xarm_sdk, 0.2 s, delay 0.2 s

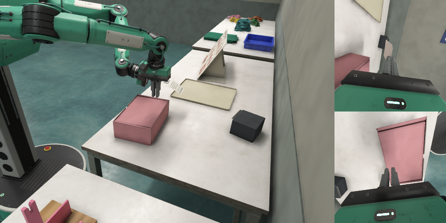R 773 -65 979, 1 0 -100, -99 12 -1, 7. L 768 105 969, 98 -7 -18, 18 -2 98, 0. Base. Camera 961 -903 1422, -13 84 -52, 98 19 5
right.set_servo_cartesian([773.4, -64.8, 979.4, -179.6, 0.0, -96.7])
right.set_gripper_position(53)
left.set_servo_cartesian([767.6, 104.9, 969.4, 100.2, -0.3, 86.1])
left.set_gripper_position(0)
base.move(0.0, 0.0, 0.0)

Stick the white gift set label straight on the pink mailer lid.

right.set_servo_cartesian([773.5, -64.4, 979.3, -179.6, 0.0, -96.7])
right.set_gripper_position(65)
left.set_servo_cartesian([717.0, 10.6, 965.9, 100.2, -0.3, 85.2])
